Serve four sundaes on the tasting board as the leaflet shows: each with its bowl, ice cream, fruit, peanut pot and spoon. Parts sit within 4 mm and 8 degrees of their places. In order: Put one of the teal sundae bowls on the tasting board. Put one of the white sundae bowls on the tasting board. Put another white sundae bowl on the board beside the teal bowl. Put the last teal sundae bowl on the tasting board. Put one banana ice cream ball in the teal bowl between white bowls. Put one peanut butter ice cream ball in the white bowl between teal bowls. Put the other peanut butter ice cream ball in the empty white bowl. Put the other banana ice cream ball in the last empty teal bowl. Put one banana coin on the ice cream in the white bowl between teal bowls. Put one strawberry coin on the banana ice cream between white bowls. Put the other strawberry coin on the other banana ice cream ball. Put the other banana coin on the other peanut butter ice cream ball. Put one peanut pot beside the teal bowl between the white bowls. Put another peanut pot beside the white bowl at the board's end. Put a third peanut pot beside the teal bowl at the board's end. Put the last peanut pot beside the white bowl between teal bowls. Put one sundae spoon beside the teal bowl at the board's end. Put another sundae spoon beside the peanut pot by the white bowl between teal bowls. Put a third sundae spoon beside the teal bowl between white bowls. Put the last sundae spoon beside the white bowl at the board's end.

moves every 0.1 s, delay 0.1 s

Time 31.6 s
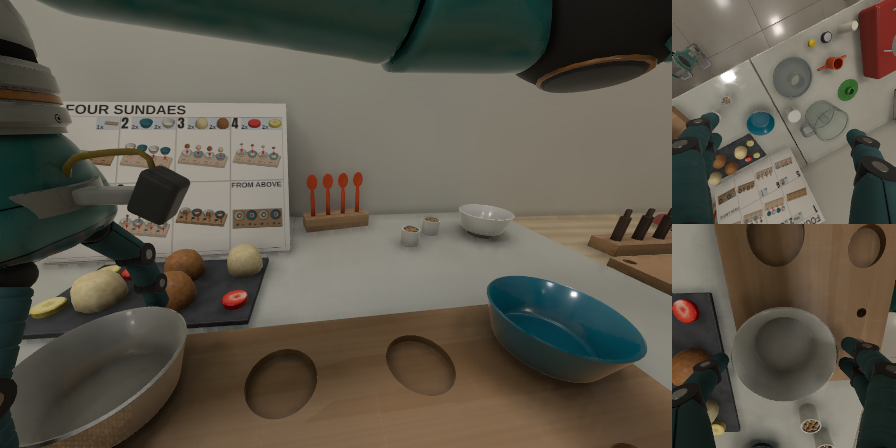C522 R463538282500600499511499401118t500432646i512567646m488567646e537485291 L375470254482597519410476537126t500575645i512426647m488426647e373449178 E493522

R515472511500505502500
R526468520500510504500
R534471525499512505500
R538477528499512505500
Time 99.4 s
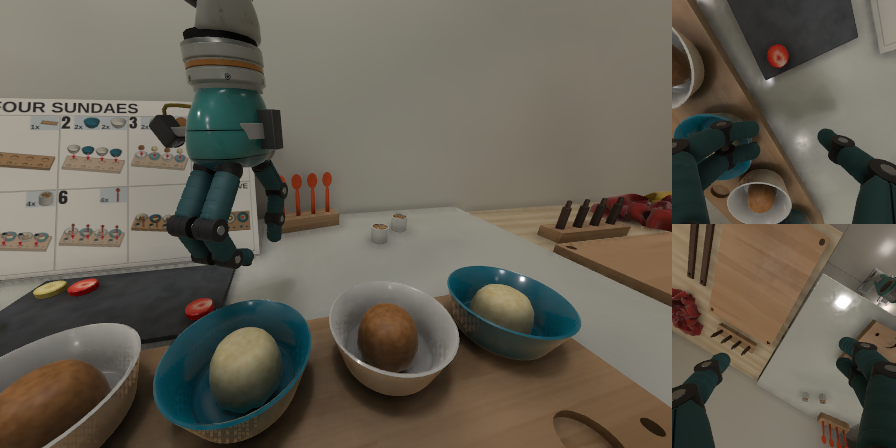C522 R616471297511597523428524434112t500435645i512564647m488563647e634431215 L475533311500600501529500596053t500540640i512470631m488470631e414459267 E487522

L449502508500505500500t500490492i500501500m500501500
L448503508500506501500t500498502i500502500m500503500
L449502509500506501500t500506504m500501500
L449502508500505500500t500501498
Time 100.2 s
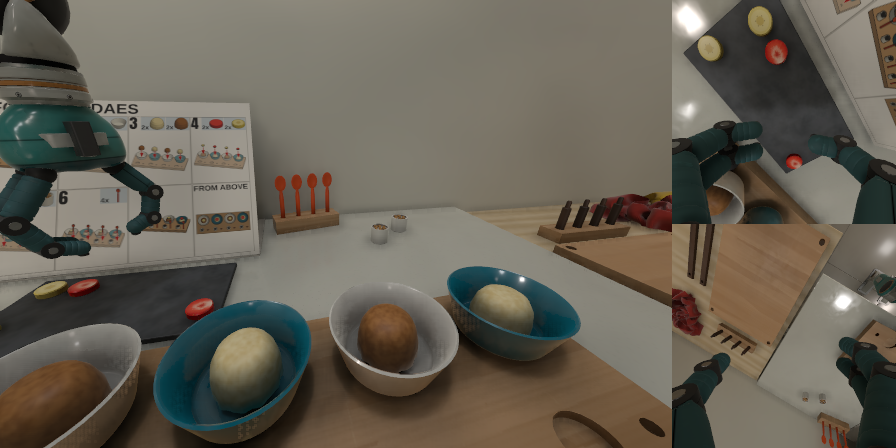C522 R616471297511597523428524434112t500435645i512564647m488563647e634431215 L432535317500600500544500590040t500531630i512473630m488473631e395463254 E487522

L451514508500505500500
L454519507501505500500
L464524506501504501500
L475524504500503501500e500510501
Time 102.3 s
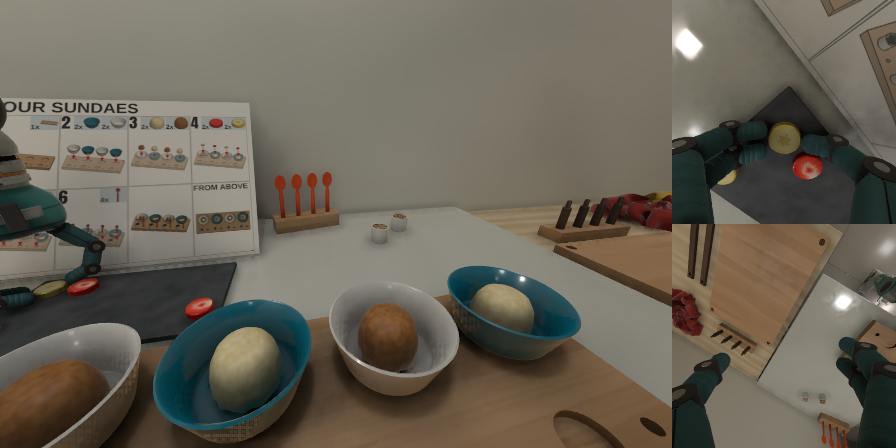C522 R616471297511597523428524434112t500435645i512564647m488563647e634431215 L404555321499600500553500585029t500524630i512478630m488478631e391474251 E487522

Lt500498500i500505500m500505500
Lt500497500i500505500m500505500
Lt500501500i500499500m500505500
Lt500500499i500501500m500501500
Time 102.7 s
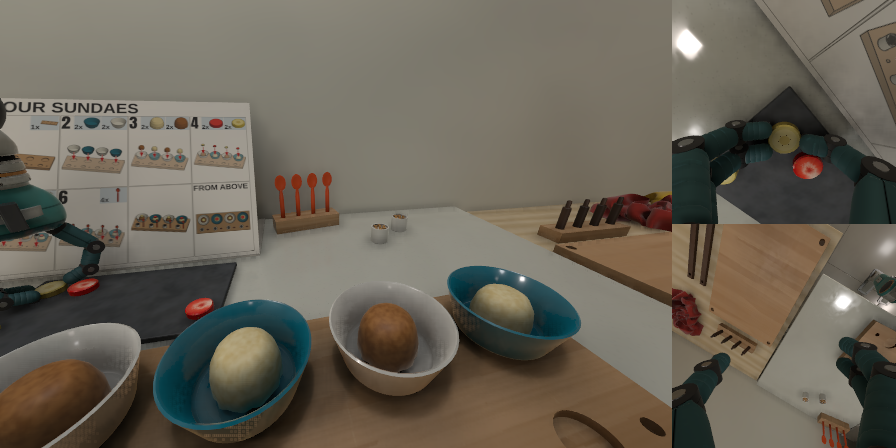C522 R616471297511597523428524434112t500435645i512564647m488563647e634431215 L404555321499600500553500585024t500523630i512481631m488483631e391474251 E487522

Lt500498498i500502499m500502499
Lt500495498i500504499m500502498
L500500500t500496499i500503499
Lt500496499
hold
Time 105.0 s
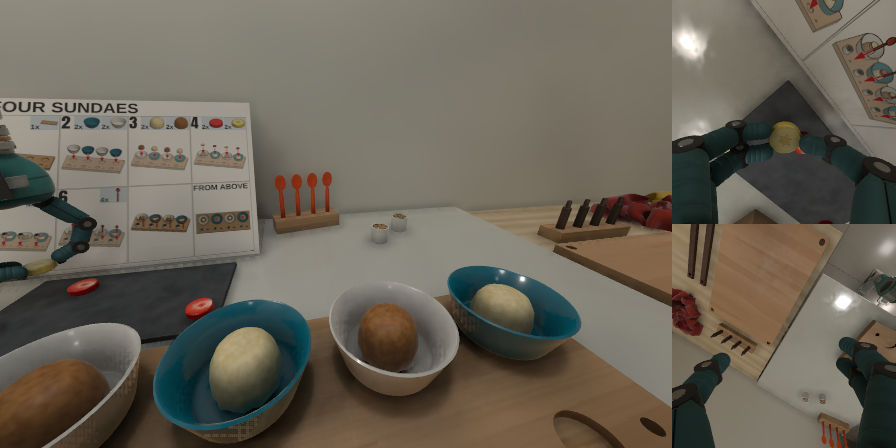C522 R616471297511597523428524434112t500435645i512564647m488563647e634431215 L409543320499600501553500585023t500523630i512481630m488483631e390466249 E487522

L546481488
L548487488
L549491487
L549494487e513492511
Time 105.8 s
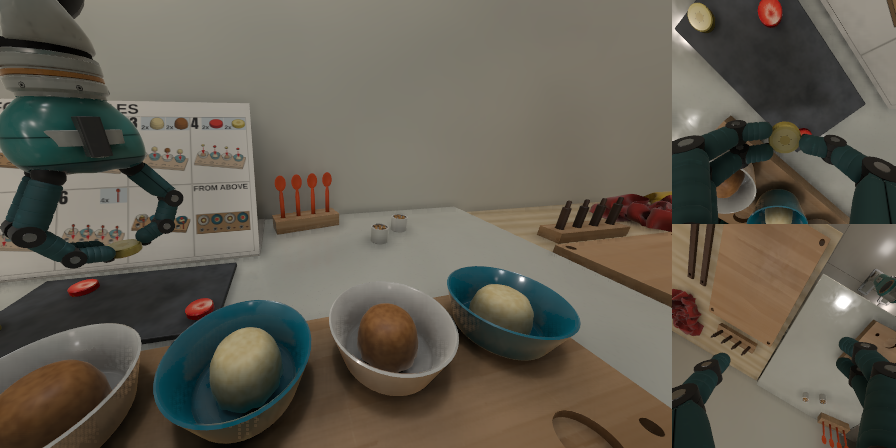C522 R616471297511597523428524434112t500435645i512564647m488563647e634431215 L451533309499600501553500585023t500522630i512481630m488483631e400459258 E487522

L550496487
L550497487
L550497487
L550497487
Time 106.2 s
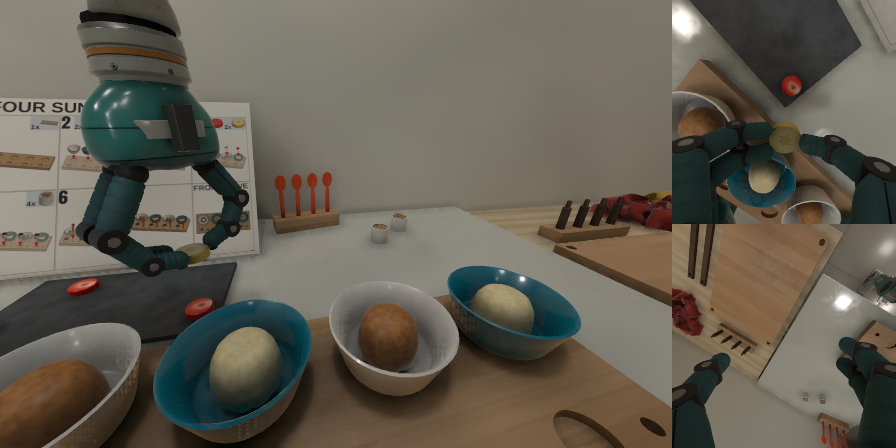C522 R616471297511597523428524434112t500435645i512564647m488563647e634431215 L470532304500600501553500585023t500522630i512481630m488483631e409459264 E487522

L550497487
L549496488
L549496487
L550497487e542495510
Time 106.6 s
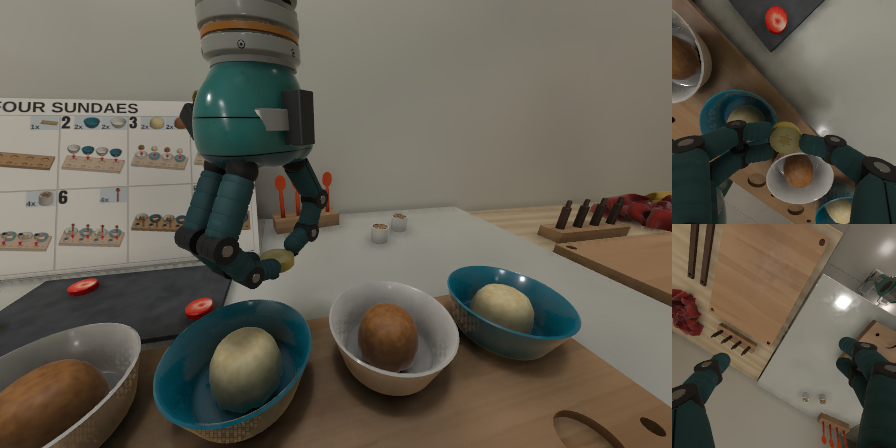C522 R616471297511597523428524434112t500435645i512564647m488563647e634431215 L492530299500600501553500585023t500522630i512481630m488483631e424458271 E487522

L548499488
L536508491
L522518494
L510513498
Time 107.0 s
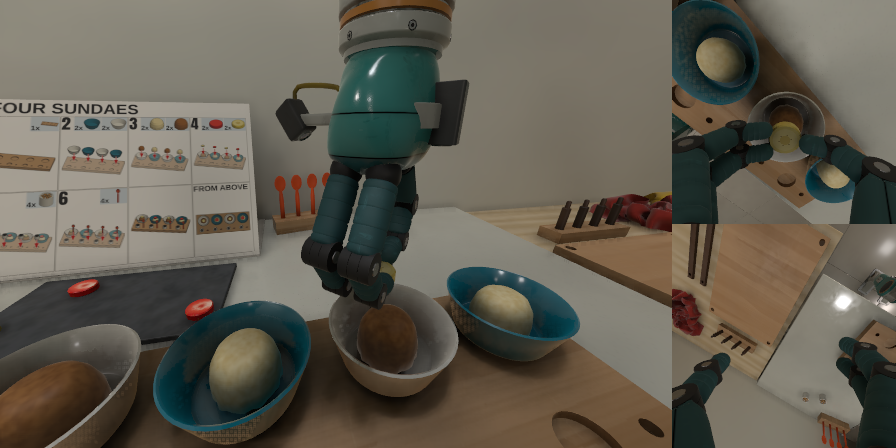C522 R616471297511597523428524434112t500435645i512564647m488563647e634431216 L513533293499600501553500585023t500522630i512482630m488483631e443459275 E487522

L503504500
hold
hold
hold
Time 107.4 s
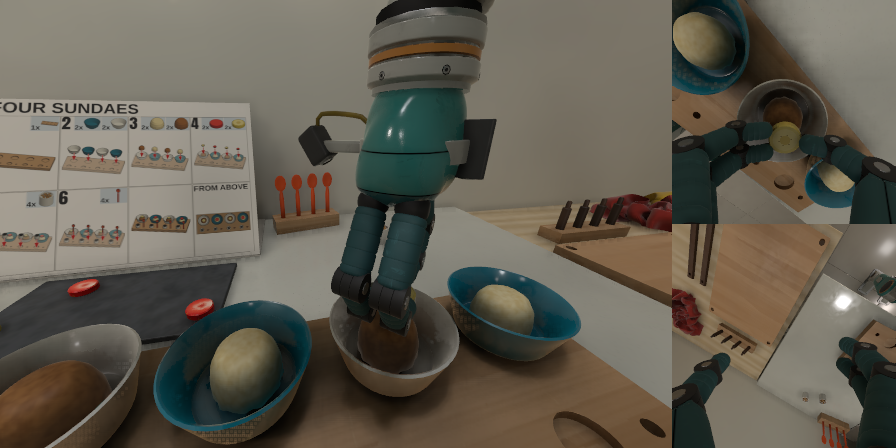C522 R616471297511597523428524434112t500435645i512564647m488563647e634431215 L515535293500600501553499585023t500522630i512482630m488483631e444460275 E487522

hold
hold
L500501500
hold
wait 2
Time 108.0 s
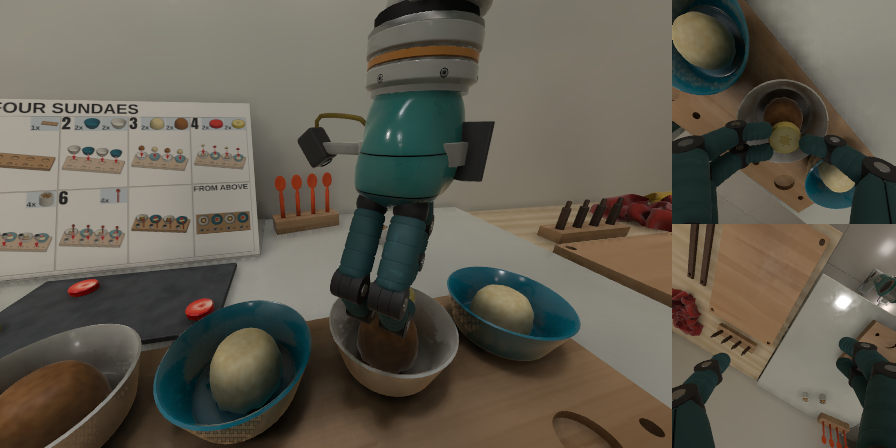C522 R616471297511597523428524434112t500435645i512564647m488563647e634431215 L515535293500600501553499585023t500522630i512482630m488483631e444460275 E487522

L499503499
L498505498
L498506499
L499506500
L500506500
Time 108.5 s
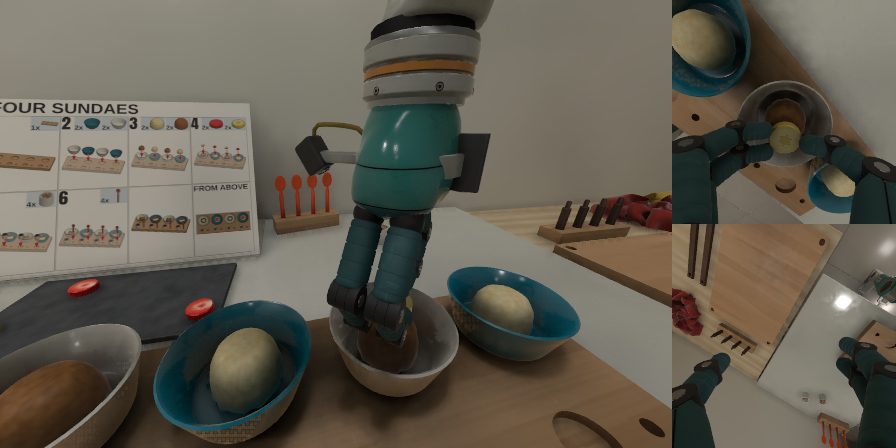C522 R616471297511597523428524434112t500435645i512564647m488563647e634431215 L514537292500600501553499585023t500522630i512482630m488483631e443461275 E487522

L501505500
L501503500
hold
hold
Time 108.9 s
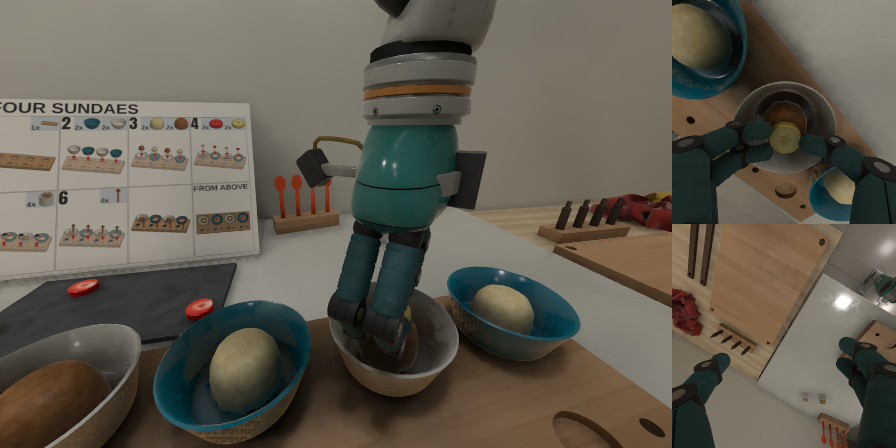C522 R616471297511597523428524434112t500435645i512564647m488563647e634431215 L514539292500600501553499585023t500523630i512481630m488483631e444462276 E487522

Lt500499499i500502499m500502499
Lt500500501i500501500m500501500
Lt500502500i500498500m500498500
Lt500503500i500497500m500497500
Lt500504500i500495500m500495500
Lt500504500
Lt500501500i500497500m500495500
hold
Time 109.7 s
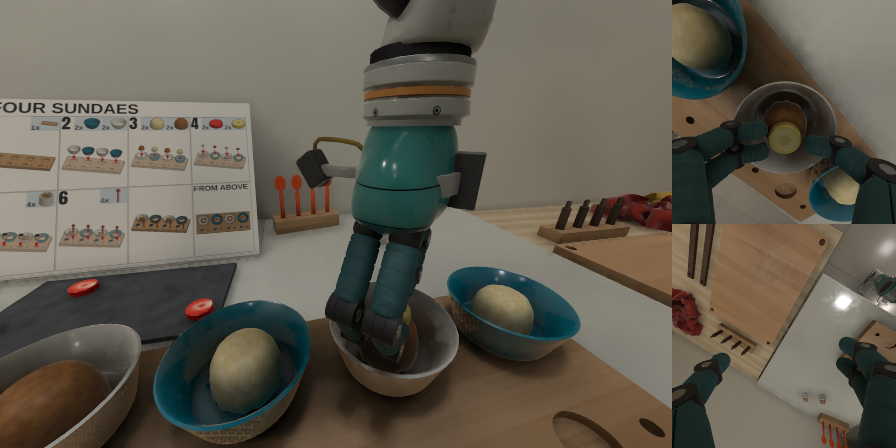C522 R616471297511597523428524434112t500435645i512564647m488563647e634431215 L514539292500600501553499585033t500527630i512477630m488478631e444462276 E487522

Lt500499500i500499500
Lt500499500
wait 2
L500495500t500503500i500497500m500497500
L498489501
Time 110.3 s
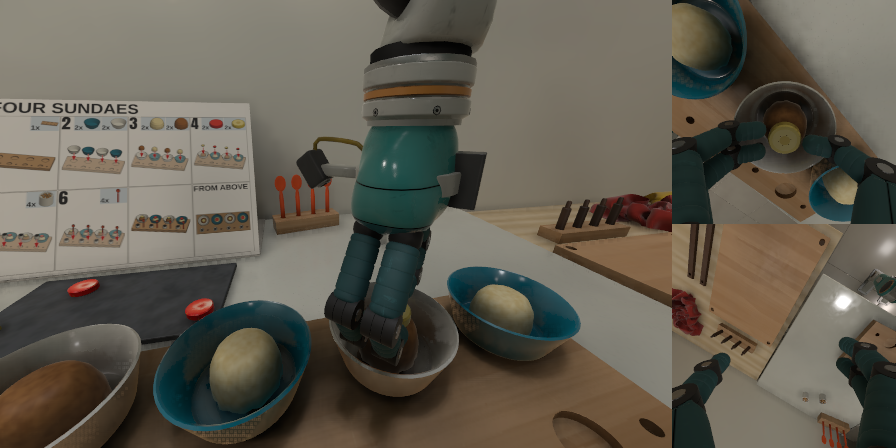C522 R616471297511597523428524434112t500435645i512564647m488563647e634431215 L514538292500600501553499585034t500526630i512475631m488475631e444462276 E487522

L491487503
L481490506500501500500t500501500
L467496510500502500500
L455500513499503500500
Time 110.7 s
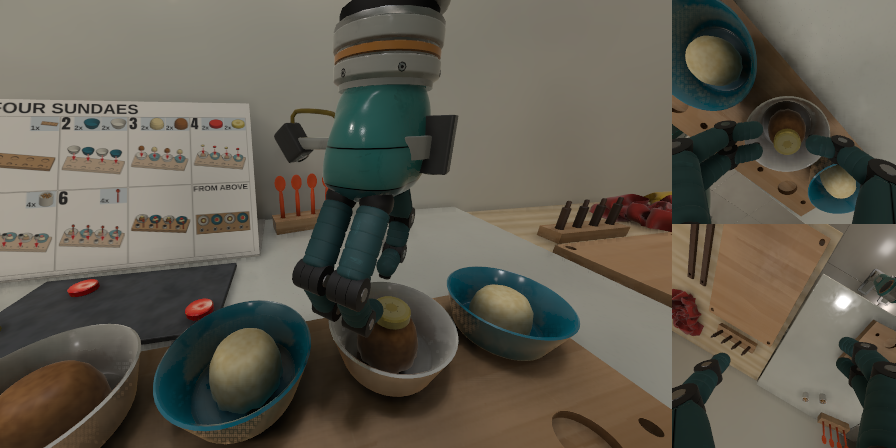C522 R616471297511597523428524434112t500435645i512564647m488563647e634431215 L506534295500600501554499584039t500529629i512473631m488473631e436459274 E487522

L449501515499504500500
L447501516500504500500
L448501515500504500500
L448502515500504501500
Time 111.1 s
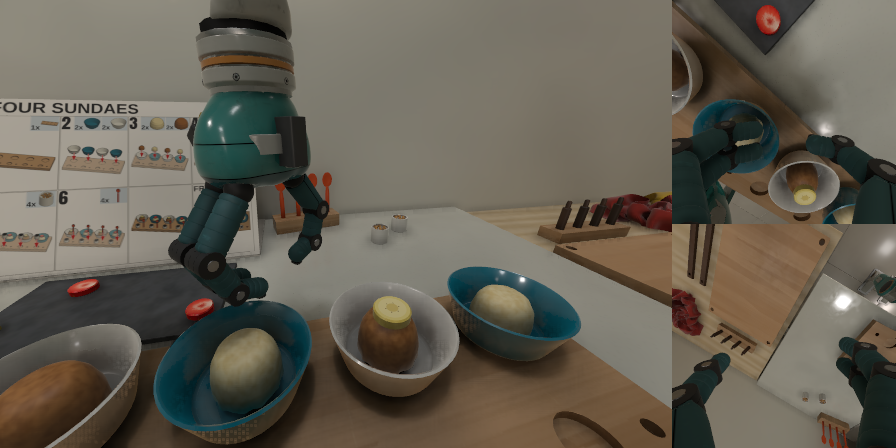C522 R616471297511597523428524434112t500435645i512564647m488563647e634431215 L483534302501600500559500580039t500529630i512473631m488473631e418460269 E487522

L448502516500504501500
L447501517500504500500
L448501516500503500500
L448501516501503500500e477499484
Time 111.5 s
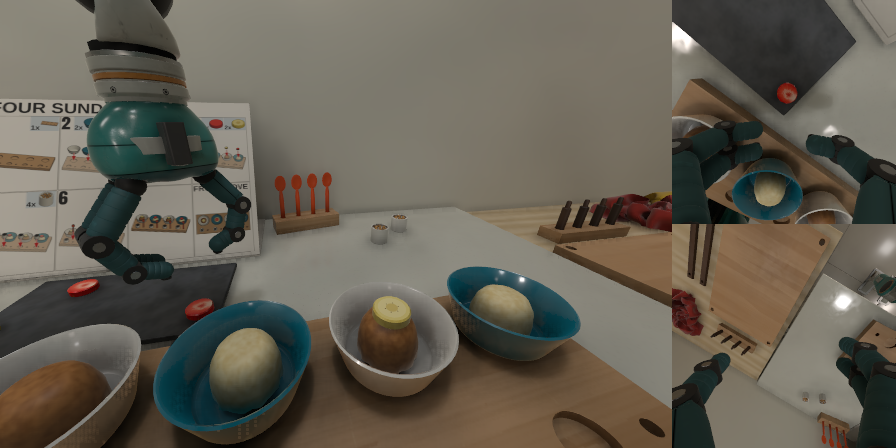C522 R616471297511597523428524434112t500435645i512564647m488563647e634431215 L462535308500600500564500577039t500529630i512473631m488473631e407461263 E487522

L448501515501504501500
L448501516500504501500
L448503516500504500500
L448507516500504500500
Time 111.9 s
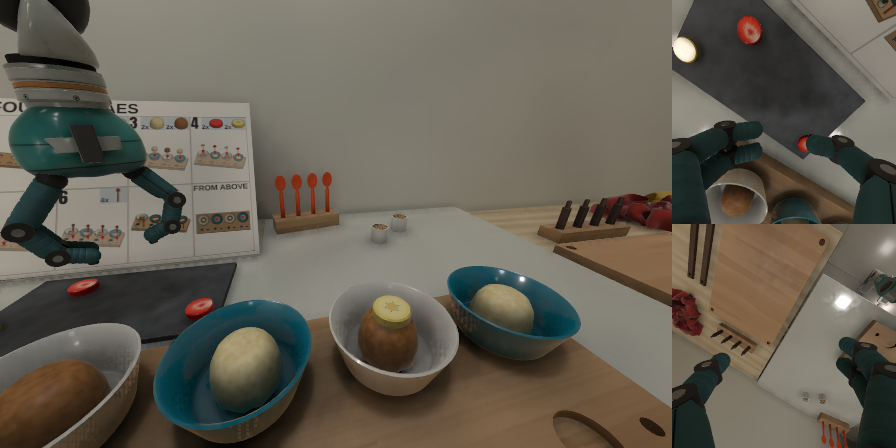C522 R616471297511597523428524434112t500435645i512564647m488563647e634431215 L436536316500600500569500573039t500529630i512473631m488473631e396462255 E487522

L450513515500504500500
L454519513500504501500
L464525511501503501500
L476527508
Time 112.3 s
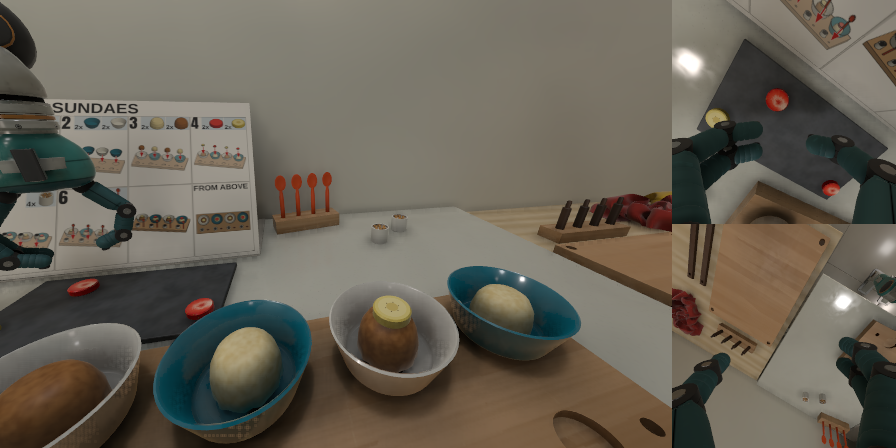C522 R616471297511597523428524434112t500435645i512564647m488563647e634431215 L418542321500600499572501569039t500529630i512473631m488473631e393467253 E487522

L488518504
hold
hold
hold
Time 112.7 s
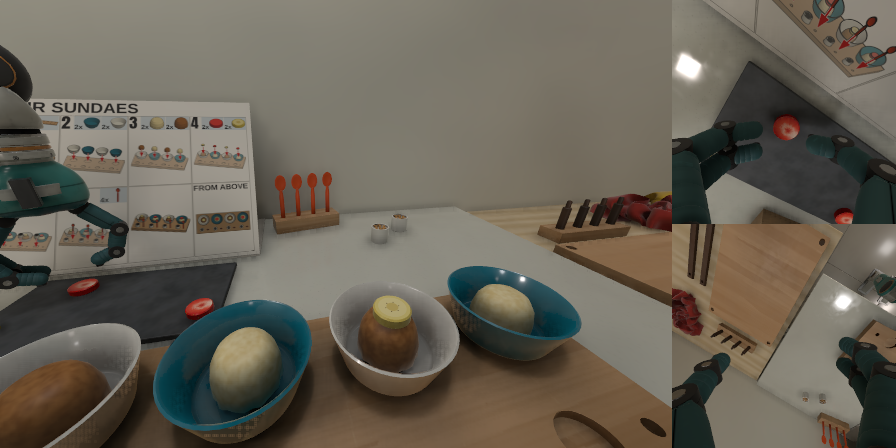C522 R616471297511597523428524434112t500435645i512564647m488563647e634431215 L413548322500600500573500569039t500529630i512473631m488473631e393471253 E487522

L502509500500501500500
L503517499
L502518499500501500500
L501512500
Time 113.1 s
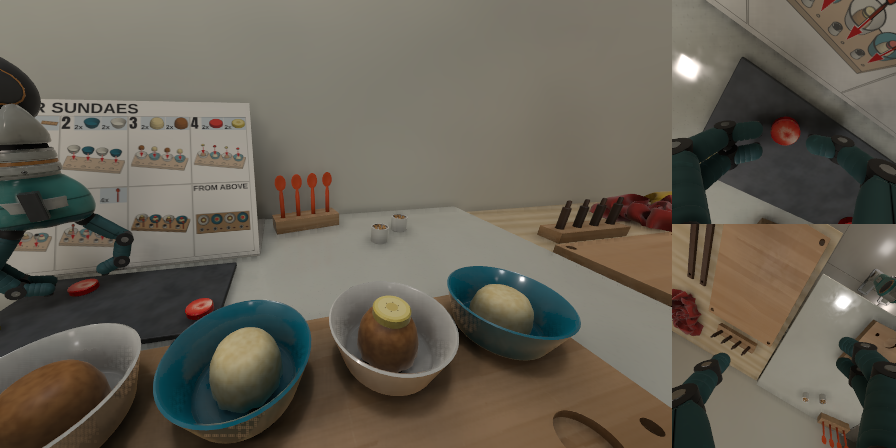C522 R616471297511597523428524434112t500435645i512564647m488563647e634431215 L414554322500600500574500568039t500529630i512473631m488473631e394474253 E487522

L501506500
hold
hold
Lt500495500i500504500m500504500
Lt500494500i500505500m500505500
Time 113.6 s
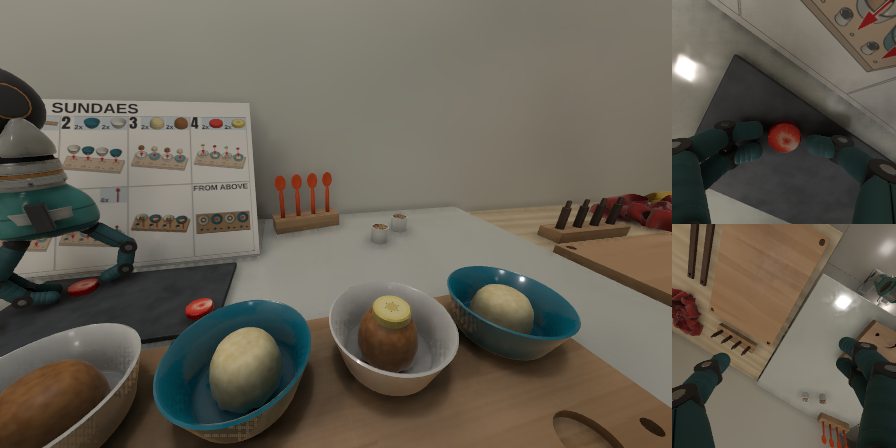C522 R616471297511597523428524434112t500435645i512564647m488563647e634431215 L414555322500600500574500568037t500528630i512473631m488473631e394475254 E487522

Li500505500m500505500
Lt500497500i500505500m500505500
Lt500498500i500505500m500505500
Lt500498500i500505500m500505500
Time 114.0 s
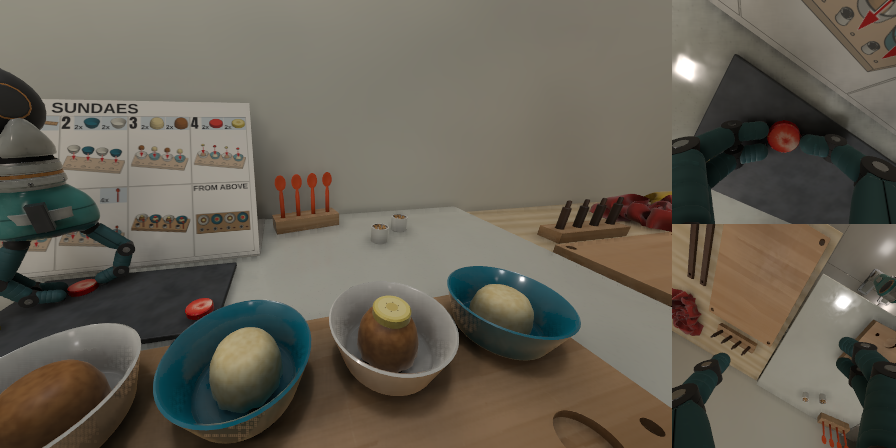C522 R616471297511597523428524434112t500435645i512564647m488563647e634431215 L414555322500600500574500568026t500523630i512480631m488479631e394475254 E487522

Lt500497500i500505500m500505500
Lt500502500i500499500m500505500
L500501500i500499500m500505500
Lt500499499i500502499m500501499
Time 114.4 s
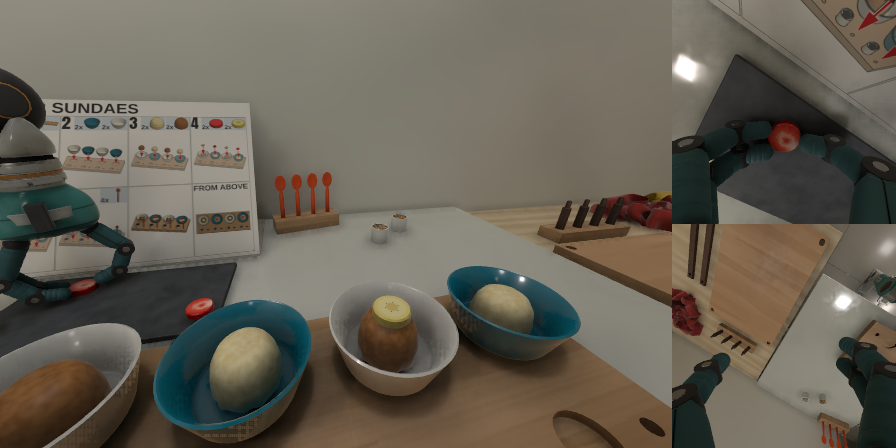C522 R616471297511597523428524434112t500435645i512564647m488563647e634431215 L414555322500600500574500568024t500524630i512480631m488484631e394475254 E487522

Lt500495499i500504499m500501499
Lt500495499
L500500500
Lm500502499
L500499500t500496498i500504498
L500497500
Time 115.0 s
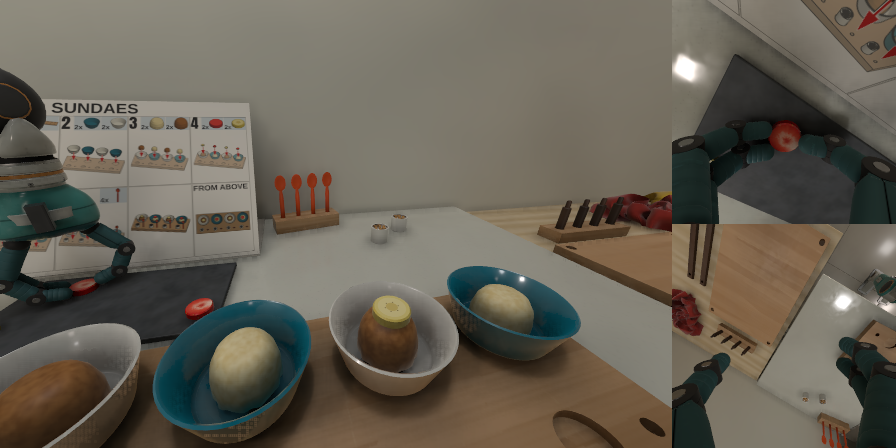C522 R616471297511597523428524434112t500435645i512564647m488563647e634431215 L414555322500600500574500568022t500522630i512481631m488484631e394475254 E487522

L500494500
L500490500
L500488500
L500485500
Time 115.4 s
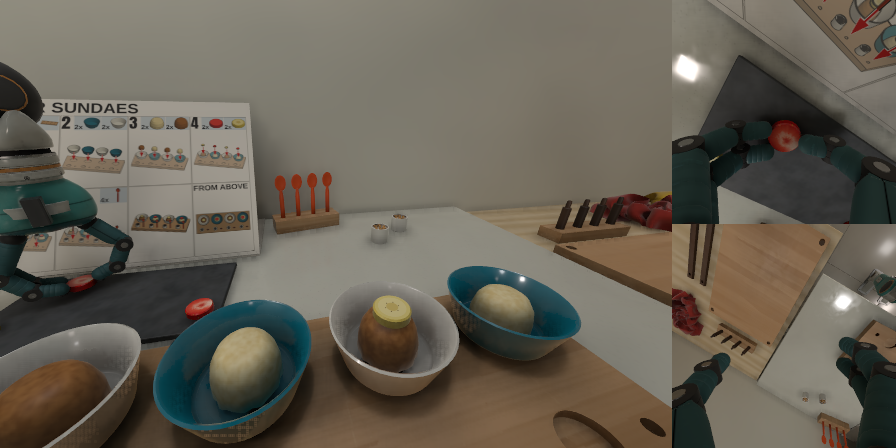C522 R616471297511597523428524434112t500435645i512564647m488563647e634431215 L414552322500600500574500568022t500522629i512481631m488484631e393473253 E487522

L500483500
L500488500
hold
hold
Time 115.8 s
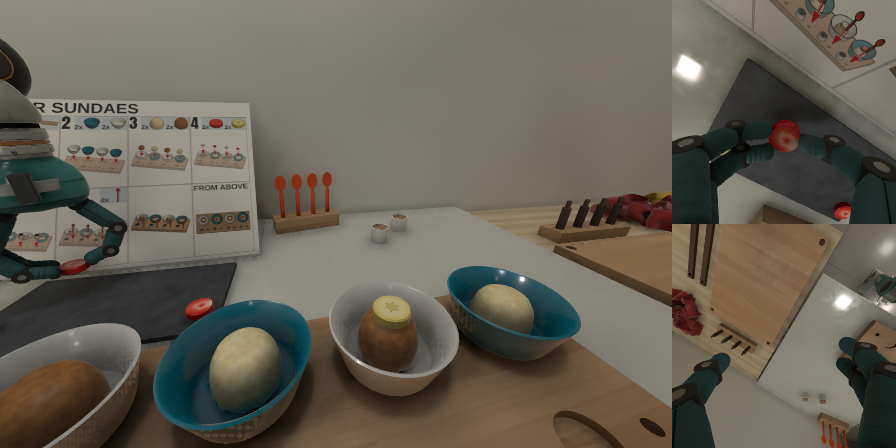C522 R616471297511597523428524434112t500435645i512564647m488563647e634431215 L414546322500600500574500568022t500522629i512481631m488484631e393470253 E487522

L512486494e499487498
L525473487
L535472482
L541481478
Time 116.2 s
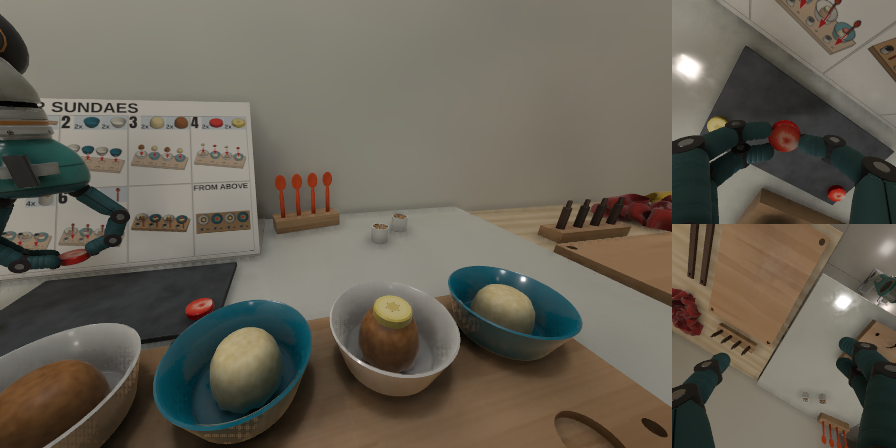C522 R616471297511597523428524434112t500435645i512564647m488563647e634431215 L422539318500600501574500568022t500522629i512481631m488484631e392464251 E487522

L545488477
L546492476i500505497m500503498
L546494476t500495498m500504498
L547494476i500506497
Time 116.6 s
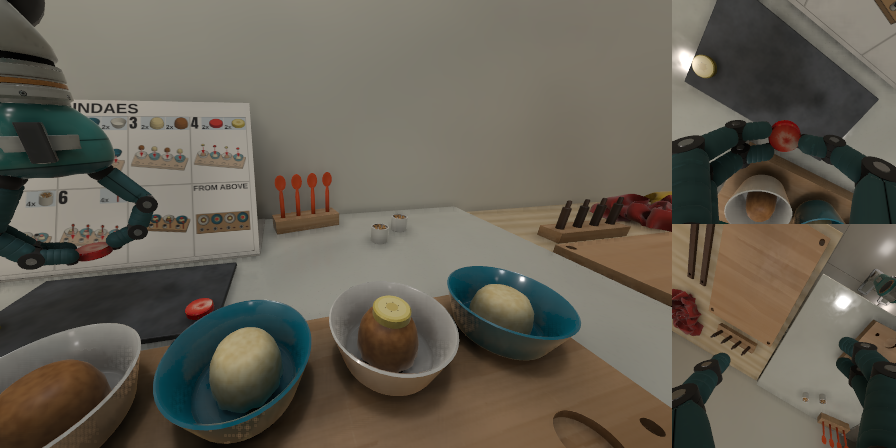C522 R616471297511597523428524434112t500435645i512564647m488563647e634431215 L442534308500600501574500568022t500522629i512481631m488484631e394460253 E487522

L547495476
L546496476499499500500
L546496476e521493515
L546496476e524492516
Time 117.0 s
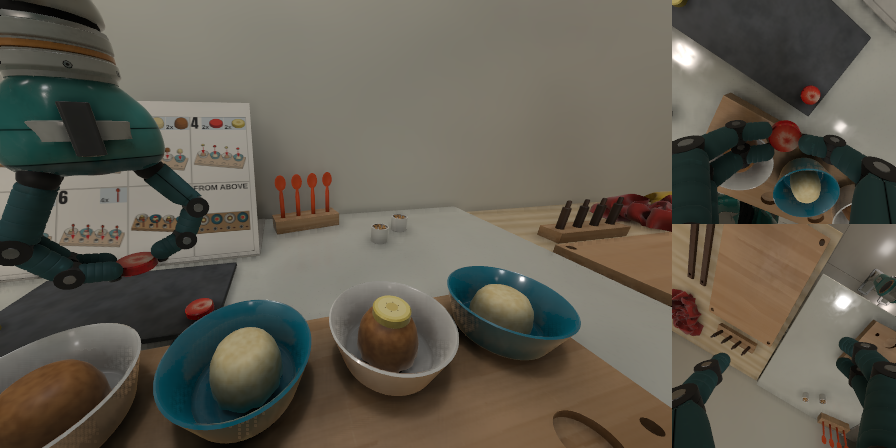C522 R616471297511597523428524434112t500435645i512564647m488563647e634431215 L462532297499600501573500568022t500522630i512481631m488484631e402458259 E487522

L546496476
L544498477
L534507482
L522516488
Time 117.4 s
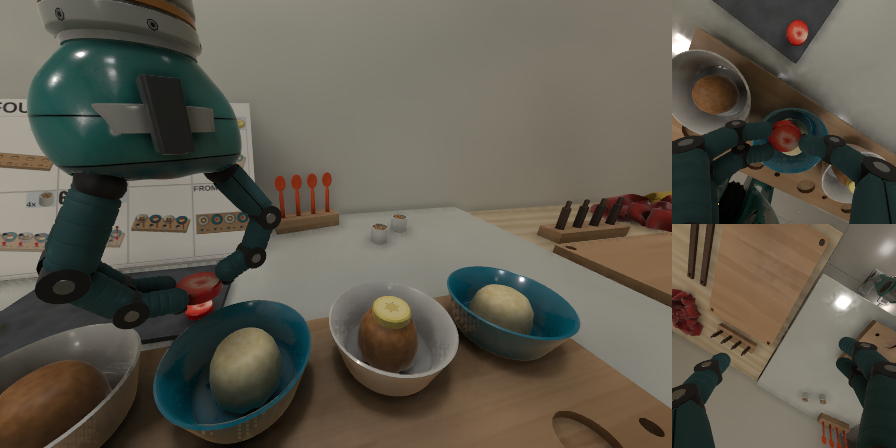C522 R616471297511597523428524434112t500435645i512564647m488563647e634431215 L482531287499600501573500568022t500522630i512481631m488484631e414457266 E487522

L510513495499500499500
hold
L500500500
hold
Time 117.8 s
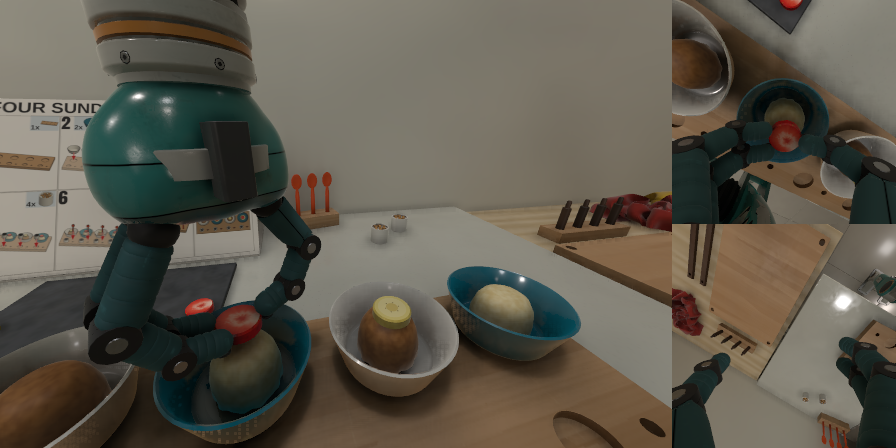C522 R616471297511597523428524434112t500435645i512564647m488563647e634431215 L486535285500600500573500568022t500522630i512481631m488484631e416459267 E487522

hold
hold
L499503500
L498506499
L499506499
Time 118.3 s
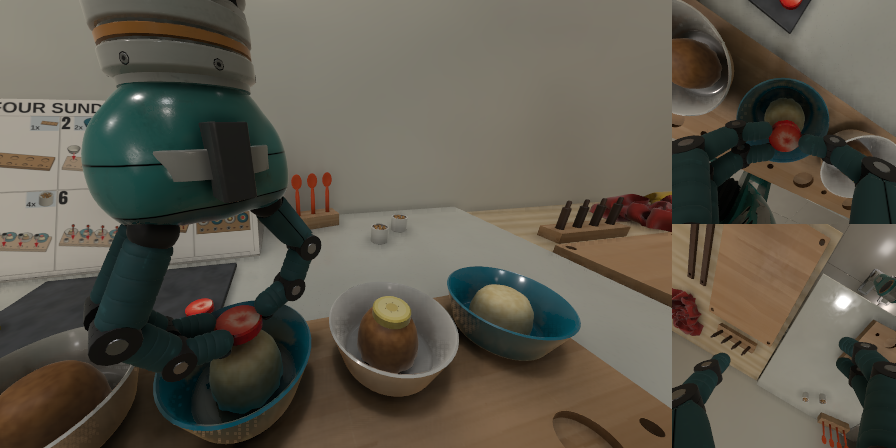C522 R616471297511597523428524434112t500435645i512564647m488563647e634431215 L486536285500600500573500568022t500522630i512481631m488484631e416459267 E487522

L500505500
L500505501
L500505501
L500503500
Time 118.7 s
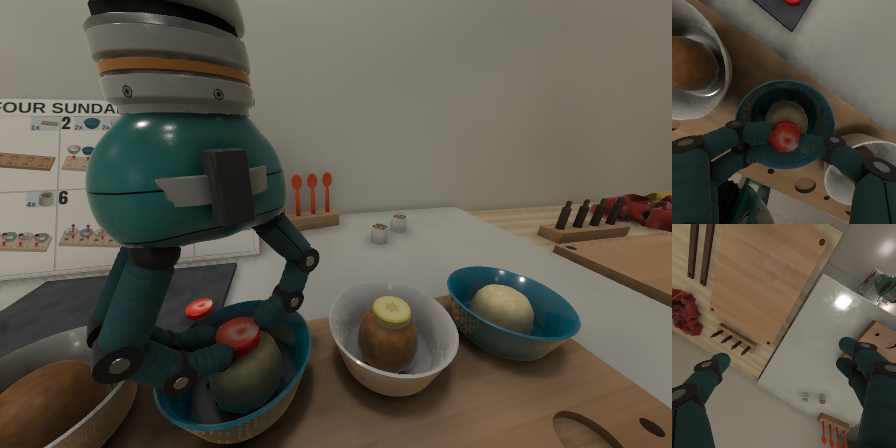C522 R616471297511597523428524434112t500435645i512564647m488563647e634431215 L485538285500600500573500568022t500522630i512481631m488484631e415461268 E487522

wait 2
Lt500496499i500504498m500503499
Lt500499500i500501500m500501500
Lt500501500i500499500m500499500
Lt500502500i500498500m500498500
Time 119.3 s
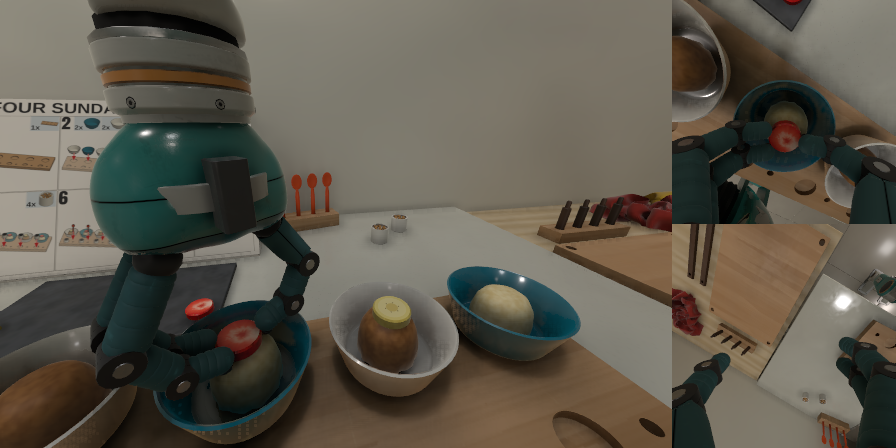C522 R616471297511597523428524434112t500435645i512564647m488563647e634431215 L485539285500600500573500568022t500522630i512481631m488484631e415461268 E487522

Lt500504500i500496500m500496500
Lt500505501i500495500m500495500
Lt500504500
Lt500501500m500495500
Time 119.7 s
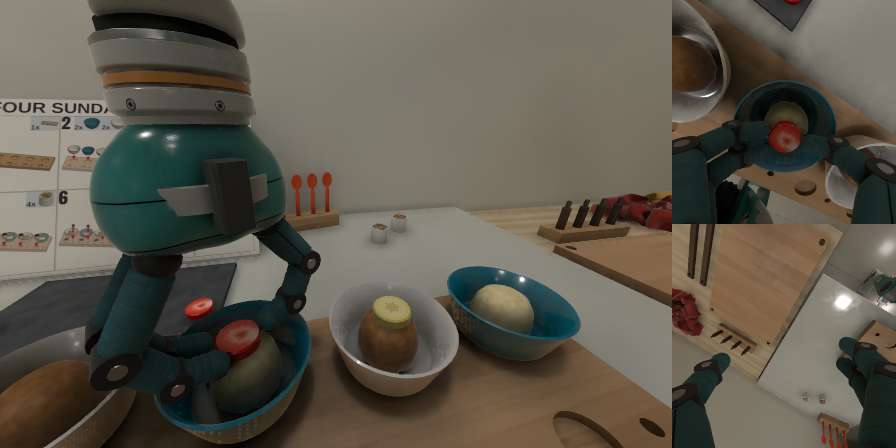C522 R616471297511597523428524434112t500435645i512564647m488563647e634431215 L485539285500600500573500568031t500526630i512477631m488480631e415461268 E487522

hold
Lt500499500
Lt500499500
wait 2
L500494500t500502500i500497500m500497500
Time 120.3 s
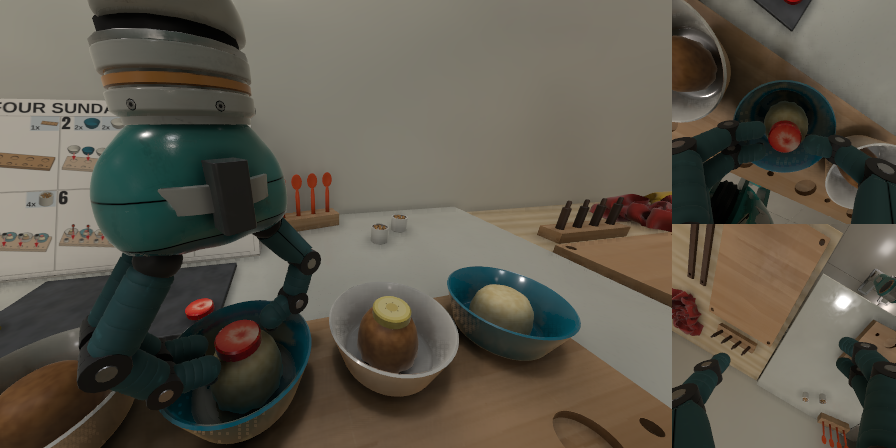C522 R616471297511597523428524434112t500435645i512564647m488563647e634431215 L485539285500600500573500568033t500526630i512475631m488476631e415461268 E487522

L499489501
L496488505
L491491510
L481496521t500501500
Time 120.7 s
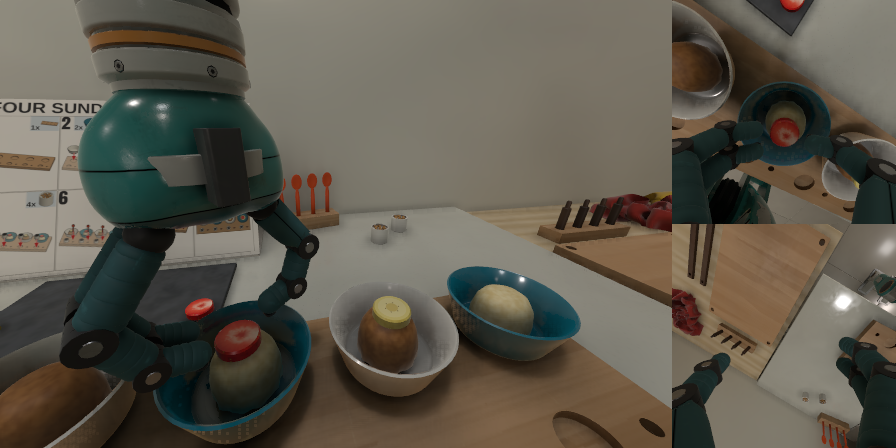C522 R616471297511597523428524434112t500435645i512564647m488563647e634431215 L485535286500600500573500568037t500528630i512473631m488473631e415459267 E487522

L471501532
L467504536
L467506537e490504495
L468512535501501500500
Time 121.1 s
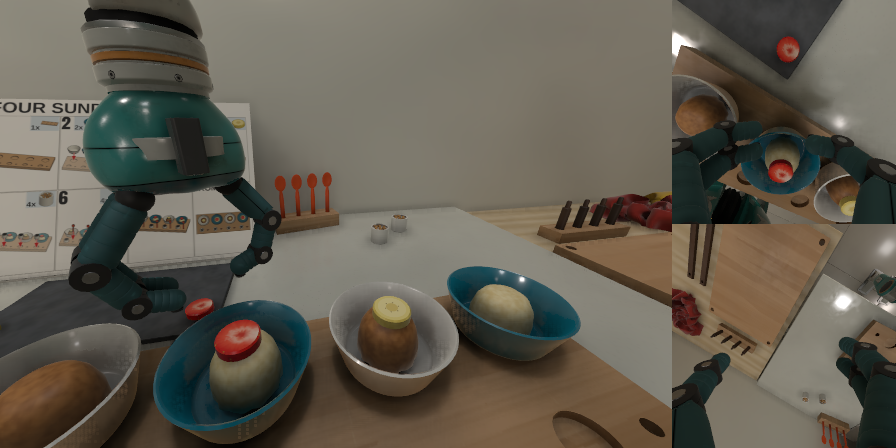C522 R616471297511597523428524434112t500435645i512564647m488563647e634431215 L472535300500600499573500568039t500529630i512472631m488473631e408461264 E487522

L472519531
L480527522
L490531511
L497520504
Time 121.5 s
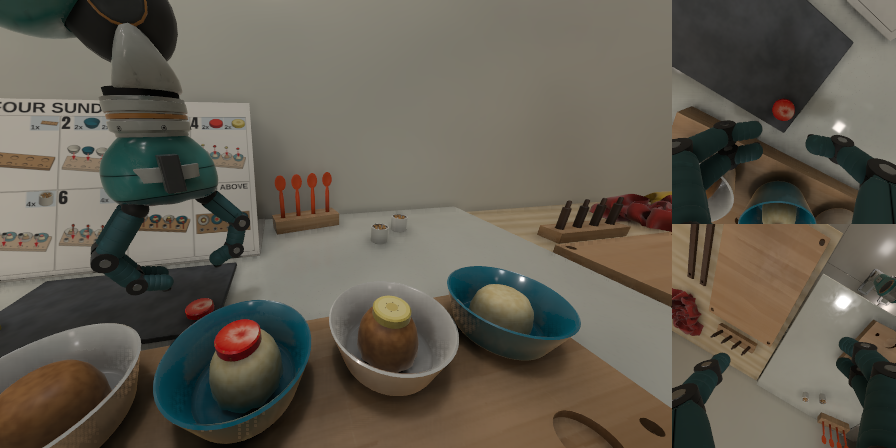C522 R616471297511597523428524434112t500435645i512564647m488563647e634431215 L461545312500600499574500568039t500529630i512472631m488473631e407468264 E487522

L499506501
hold
hold
L500510499500499500500
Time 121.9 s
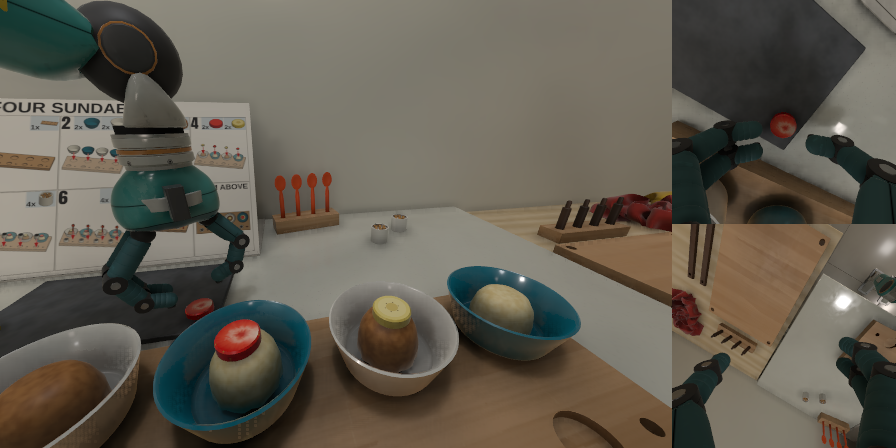C522 R616471297511597523428524434112t500435645i512564647m488563647e634431215 L460548312500600500574500568039t500529630i512472631m488473631e407469264 E487522

L500519499
L500518499
L500512500
L500507500
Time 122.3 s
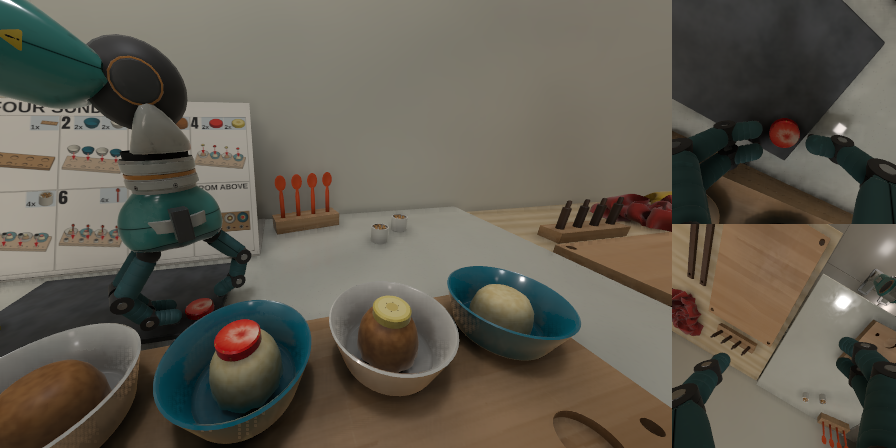C522 R616471297511597523428524434112t500435645i512564647m488563647e634431215 L460554312500600500573500568039t500529630i512472631m488473631e408473265 E487522

hold
hold
Lt500495500i500505500m500505500
hold
Lt500495500i500505500m500505500
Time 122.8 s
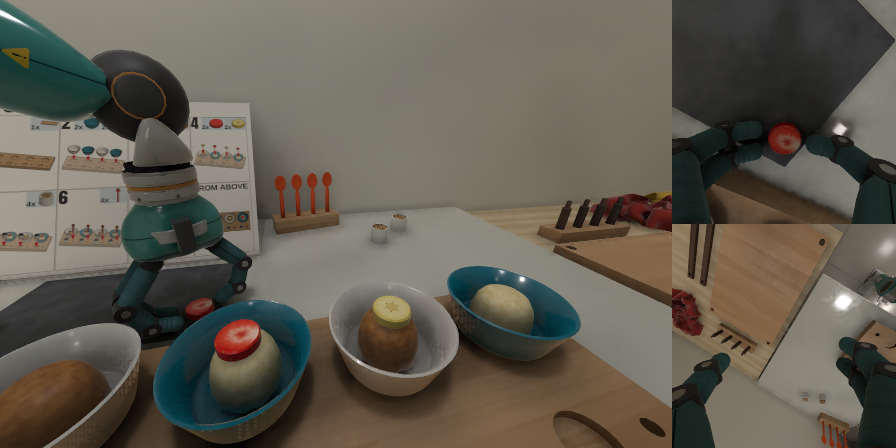C522 R616471297511597523428524434112t500435645i512564647m488563647e634431215 L460556312500600500573500568035t500527630i512474631m488475631e408473265 E487522

Li500505500m500505500
Lt500498500i500505500m500505500
Lt500498500i500505500m500505500
Lt500499500i500505500m500505500
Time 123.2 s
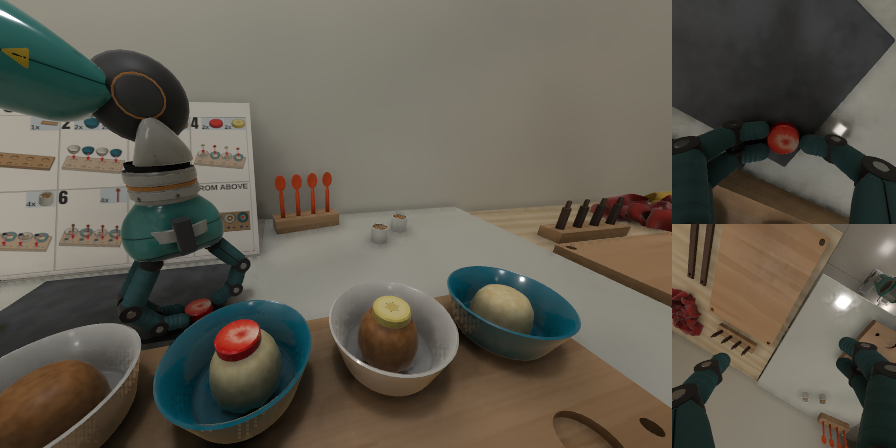C522 R616471297511597523428524434112t500435645i512564647m488563647e634431215 L460556312500600500573500568025t500523630i512480631m488481631e408473265 E487522

Lt500502500i500500499m500505500
Lt500499499i500502499m500501499
Lt500496498i500503498m500501498
hold
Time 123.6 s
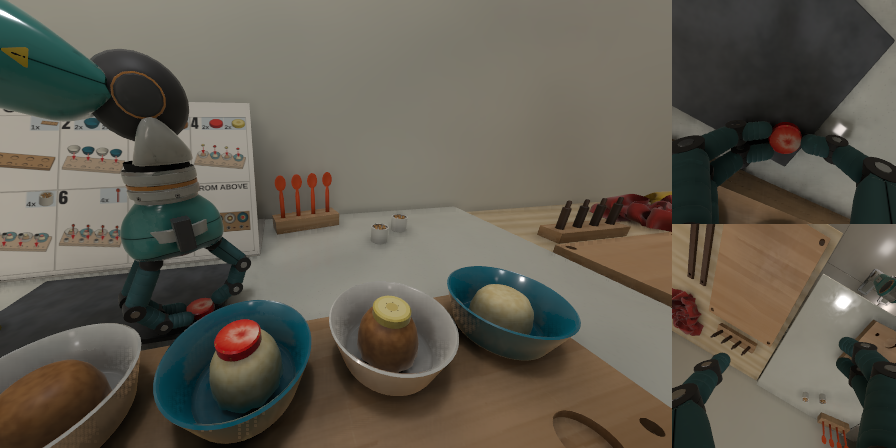C522 R616471297511597523428524434112t500435645i512564647m488563647e634431215 L460556312500600500573500568024t500524630i512481631m488483631e408473265 E487522

hold
Lt500496498i500504498m500503499
hold
hold
